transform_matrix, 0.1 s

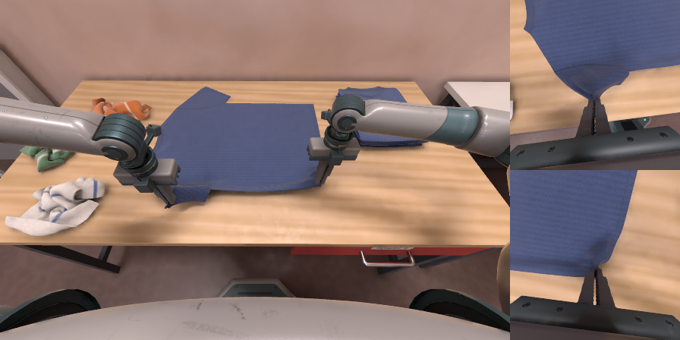R 492 -216 849, -7 0 -100, 0 -100 0, 6. L 401 248 887, 2 0 -100, 0 -100 0, 3. Base. Head 0 55. Camera 127 0 1428, 57 0 -82, 0 -100 0
right matrix: 0.997 0.004 -0.072 0.492 0.004 -1.000 0.001 -0.216 -0.072 -0.001 -0.997 0.849; gripper: 0.006
left matrix: 1.000 0.002 0.018 0.401 0.002 -1.000 -0.004 0.248 0.018 0.004 -1.000 0.887; gripper: 0.003
base: 0.000 0.000 0.000
head: -0.001 0.960

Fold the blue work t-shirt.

right matrix: 0.994 0.004 -0.108 0.507 0.004 -1.000 0.001 -0.216 -0.108 -0.002 -0.994 0.864; gripper: 0.007
left matrix: 0.999 0.002 0.032 0.433 0.002 -1.000 0.005 0.247 0.032 -0.005 -0.999 0.918; gripper: 0.001
head: 0.002 0.959
